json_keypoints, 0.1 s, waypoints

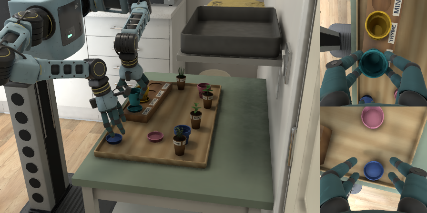R 363 -259 67, 28 7 -96, 26 -97 0, 64, tips 19 -40 131, 19 40 131, -19 40 131, -19 -40 131. L 369 -68 109, -1 28 -96, 100 3 0, 40, tips 18 28 131, 19 -28 131, -19 -29 131, -19 29 131. Base. Camera 767 -1352 712, -20 87 -45, 98 21 -2
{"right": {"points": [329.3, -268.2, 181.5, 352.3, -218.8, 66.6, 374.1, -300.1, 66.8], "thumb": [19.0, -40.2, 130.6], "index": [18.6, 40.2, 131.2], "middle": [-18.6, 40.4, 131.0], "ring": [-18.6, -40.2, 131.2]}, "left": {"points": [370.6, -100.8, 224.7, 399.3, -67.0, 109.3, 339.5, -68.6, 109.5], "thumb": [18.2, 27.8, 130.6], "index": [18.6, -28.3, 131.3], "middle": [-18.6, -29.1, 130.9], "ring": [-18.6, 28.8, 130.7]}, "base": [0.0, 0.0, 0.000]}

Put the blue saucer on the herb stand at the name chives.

{"right": {"points": [329.3, -268.1, 167.9, 352.2, -218.5, 53.0, 374.0, -300.1, 53.1], "index": [18.6, 40.5, 131.2], "middle": [-18.6, 41.0, 131.0], "ring": [-18.6, -41.0, 131.2]}, "left": {"points": [370.6, -101.9, 215.2, 392.1, -68.1, 99.8, 346.7, -69.2, 100.0], "thumb": [18.6, 21.2, 128.4], "index": [19.6, -17.4, 128.7], "middle": [-17.6, -15.9, 127.9], "ring": [-17.6, 15.0, 127.0]}, "base": [-0.1, -0.2, 0.000]}
